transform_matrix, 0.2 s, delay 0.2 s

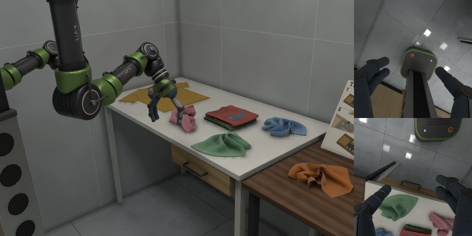R 407 -265 987, 0 0 -100, -7 100 0, 83, tips 0 -50 146, 12 50 147, -12 50 147. L 364 187 974, -1 0 -100, 19 -98 0, 85, tips 0 51 146, 12 -51 146, -12 -51 146. Base. Camera -540 -969 1479, 76 53 -38, 55 -83 -5
right matrix: -0.998 -0.067 0.002 0.407 -0.067 0.998 -0.003 -0.265 -0.001 -0.003 -1.000 0.987; gripper: 0.083; thumb: 0.000 -0.050 0.146; index: 0.012 0.050 0.147; middle: -0.012 0.050 0.147
left matrix: 0.982 0.187 -0.006 0.364 0.187 -0.982 -0.004 0.187 -0.007 0.003 -1.000 0.974; gripper: 0.085; thumb: 0.000 0.051 0.146; index: 0.012 -0.051 0.146; middle: -0.012 -0.051 0.146
base: 0.000 0.000 0.000

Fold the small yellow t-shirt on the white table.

right matrix: -0.925 -0.379 0.001 0.411 -0.379 0.925 0.004 -0.224 -0.003 0.004 -1.000 1.010; gripper: 0.072; thumb: 0.000 -0.045 0.146; index: 0.012 0.046 0.147; middle: -0.012 0.046 0.147
left matrix: 0.863 0.505 -0.005 0.369 0.505 -0.863 0.001 0.231 -0.004 -0.003 -1.000 1.001; gripper: 0.071; thumb: 0.000 0.044 0.145; index: 0.012 -0.045 0.147; middle: -0.012 -0.045 0.147
